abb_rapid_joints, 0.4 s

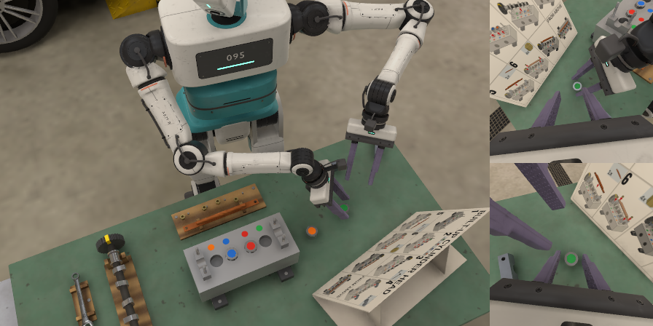R joints 52 -10 -74 70 -137 63 7, 458 240 35, 23 50 -84, 91 -41 0, 54. L joints 36 82 -44 130 -109 59 18, 429 282 139, 43 -25 -87, -51 -86 0, 54. Torso joints 391. Base. Camera 1039 -197 1342, -52 12 -84, 26 96 -2
T_ROB_R: MoveAbsJ [52.5,-9.7,-73.6,70.1,-136.5,62.7,7.0], vmax, fine, tool0;
T_ROB_R: g_MoveTo 53.8;
T_ROB_L: MoveAbsJ [35.5,82.3,-44.2,130.4,-109.2,59.0,17.8], vmax, fine, tool0;
T_ROB_L: g_MoveTo 54.4;
Set_torso [390.7];
Set_base [0.0,0.0,0.0];

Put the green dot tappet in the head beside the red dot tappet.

T_ROB_R: MoveAbsJ [52.4,-9.7,-73.6,70.2,-136.6,62.6,7.0], vmax, fine, tool0;
T_ROB_R: g_MoveTo 13.8;
